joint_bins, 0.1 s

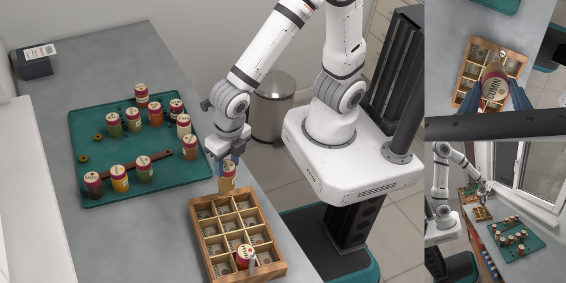R joints -17 9 126 0 45 84, 434 113 217, 0 -1 -100, -92 -40 0, 44. Torso joints 537. Base. Camera 714 812 1071, -23 -66 -71, -95 32 0

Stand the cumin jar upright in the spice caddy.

128 135 131 128 118 128 84 128 128 128 128
